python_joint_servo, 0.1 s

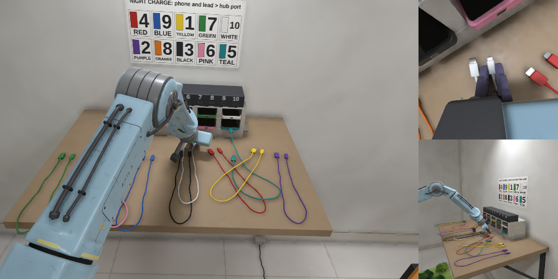R joints -4 60 7 75 -41 11 34, 800 87 15, 60 5 -80, 7 -100 0, 11. Torso joints 537. Camera 15 -242 609, 78 27 -56, 36 -93 5
arm.servo_j([-0.063, 1.051, 0.115, 1.302, -0.716, 0.200, 0.592])
arm.gripper.move(0.011)
torso.move(0.537)

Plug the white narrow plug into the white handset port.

arm.servo_j([-0.064, 1.029, 0.110, 1.331, -0.712, 0.190, 0.599])
arm.gripper.move(0.000)
